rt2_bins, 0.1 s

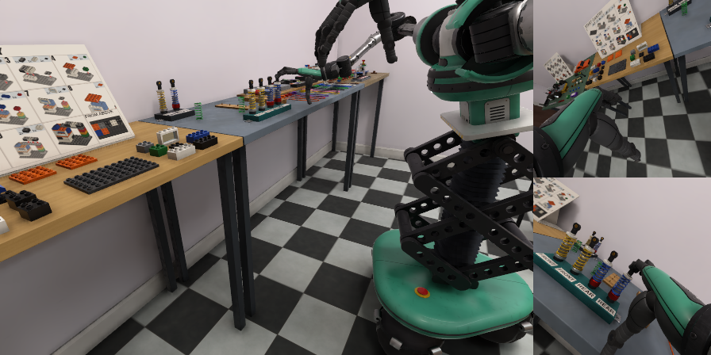R 613 -193 872, 60 7 -80, 80 1 60, 96, tips 16 -36 106, 21 130 107, 4 130 108, -12 131 104, -31 124 85. L 361 432 1021, -1 0 -100, -98 -19 1, 96, tips 15 12 123, 21 -106 124, 4 -106 125, -13 -107 122, -28 -104 102. Base. Camera 352 995 1042, 28 -87 -41, -96 -29 -3

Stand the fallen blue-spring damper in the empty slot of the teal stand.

0 128 128 127 128 128 128 0 128 128 128 128 128 128 128 128 128 128 128 128 128 128 128 128 128 128 128 128 128 0 128 128 128 128 128 128 128 128 128 128 128 128 128 128 128 128 128 128
